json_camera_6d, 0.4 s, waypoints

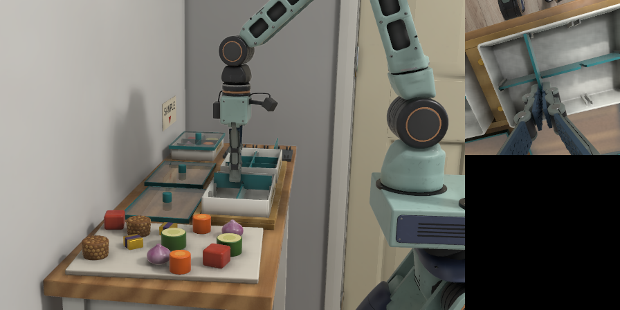R 7 42 1431, -1 97 23, -13 23 -96, 2. Base. Camera 459, 1 -97 -24
{"arm": {"position": [0.007, 0.042, 1.431], "rotation": [0.991, 0.040, -0.124, -0.130, 0.229, -0.965], "gripper": 0.002}, "base": [0.000, 0.000, 0.000]}

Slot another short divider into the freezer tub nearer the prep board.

{"arm": {"position": [0.006, 0.064, 1.436], "rotation": [0.992, 0.042, -0.123, -0.129, 0.230, -0.965], "gripper": 0.000}, "base": [0.000, 0.000, 0.000]}
